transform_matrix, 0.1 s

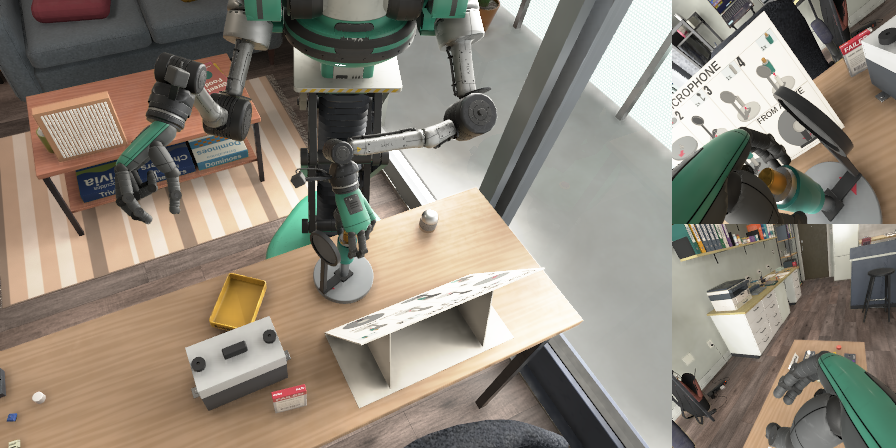R 622 -347 496, 69 30 -66, 41 -91 1, 27, tips 15 26 125, 24 67 126, 7 68 126, -10 40 66, -21 39 59. L 462 -22 163, 0 -1 -100, -92 -40 0, 53, tips 15 -13 124, 23 -81 125, 6 -81 126, -10 -40 66, -21 -38 59. Base. Camera 1107 -125 1109, -59 7 -80, 5 100 4
right matrix: 0.597 0.406 0.692 0.622 0.272 -0.914 0.302 -0.347 0.755 0.008 -0.656 0.496; gripper: 0.027; thumb: 0.015 0.026 0.125; index: 0.024 0.067 0.126; middle: 0.007 0.068 0.126; ring: -0.010 0.040 0.066; little: -0.021 0.039 0.059
left matrix: 0.403 -0.915 0.004 0.462 -0.915 -0.403 -0.011 -0.022 0.011 0.001 -1.000 0.163; gripper: 0.053; thumb: 0.015 -0.013 0.124; index: 0.023 -0.081 0.125; middle: 0.006 -0.081 0.126; ring: -0.010 -0.040 0.066; little: -0.021 -0.038 0.059
base: 0.000 0.000 0.000

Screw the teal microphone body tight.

right matrix: 0.597 0.406 0.692 0.622 0.272 -0.914 0.302 -0.348 0.755 0.008 -0.656 0.496; gripper: 0.028; thumb: 0.015 0.026 0.124; middle: 0.007 0.069 0.125
left matrix: 0.402 -0.916 0.002 0.462 -0.916 -0.402 -0.008 -0.022 0.008 0.002 -1.000 0.163; gripper: 0.047; thumb: 0.015 -0.018 0.124; index: 0.023 -0.076 0.125; middle: 0.007 -0.076 0.126; little: -0.021 -0.039 0.059
